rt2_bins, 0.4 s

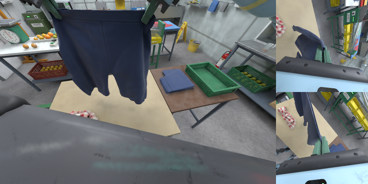R 444 72 568, 41 49 -77, 90 -9 43, 4. L 445 397 565, 53 26 -81, 84 -7 53, 3. Base. Camera 88 17 637, 63 14 -77, 22 -98 0

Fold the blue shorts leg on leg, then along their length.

0 104 137 125 143 156 115 243 139 134 125 138 140 106 255 128 128 128
